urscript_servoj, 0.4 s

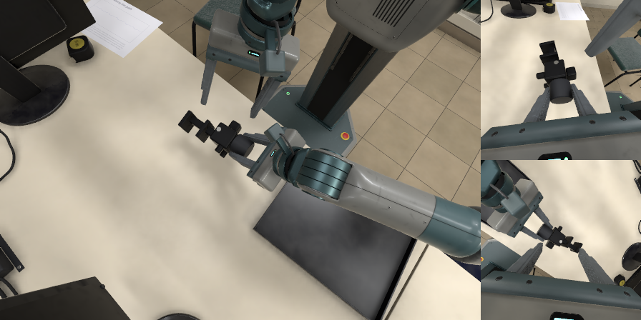R joints 108 21 -94 111 -85 94 -127, 555 -67 240, 19 -15 -97, 55 -80 23, 93. L joints 76 36 -86 107 -82 50 -16, 557 -24 93, -4 -69 -72, -98 -11 17, 51. Torso joints 593. Camera 750 116 633, -28 -20 -94, -67 74 4
servoj([1.8921, 0.3717, -1.6470, 1.9380, -1.4755, 1.6488, -2.2087]) # right
rq_move(70) # right
servoj([1.3266, 0.6218, -1.4988, 1.8755, -1.4352, 0.8661, -0.2718]) # left
rq_move(153) # left
set_torso([0.593])

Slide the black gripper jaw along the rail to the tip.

servoj([1.9216, 0.1501, -1.7086, 1.9924, -1.6180, 1.6654, -2.2322]) # right
rq_move(83) # right
servoj([1.3049, 0.6440, -1.3681, 1.5568, -0.9282, 1.2663, -0.6516]) # left
rq_move(173) # left
